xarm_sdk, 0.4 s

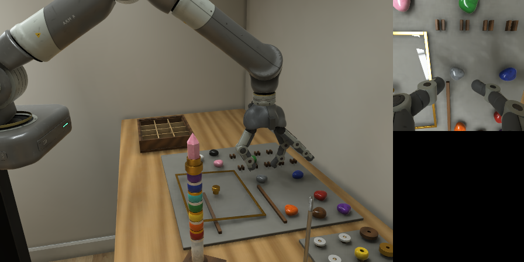R 719 95 75, 2 1 -100, 98 17 3, 44, tips 0 -35 176, 30 125 157, 0 32 178, -30 125 157. Base. Camera 555 -752 486, -3 94 -35, 100 2 -3
arm.set_servo_cartesian([718.8, 94.5, 75.2, 178.5, -0.1, 100.0])
arm.set_gripper_position(246)
arm.move_thumb(0.0, -35.1, 175.9)
arm.move_index(30.3, 124.7, 157.0)
arm.move_middle(0.0, 32.2, 178.0)
arm.move_ring(-30.3, 124.8, 156.8)
base.move(0.0, 0.0, 0.0)

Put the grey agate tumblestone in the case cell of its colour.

arm.set_servo_cartesian([717.9, 97.3, 57.7, 178.6, -0.1, 114.7])
arm.move_thumb(0.0, -35.0, 176.0)
arm.move_index(30.3, 125.0, 157.1)
arm.move_middle(0.0, 32.6, 178.1)
arm.move_ring(-30.3, 124.8, 157.4)
base.move(0.1, 0.0, 0.0)
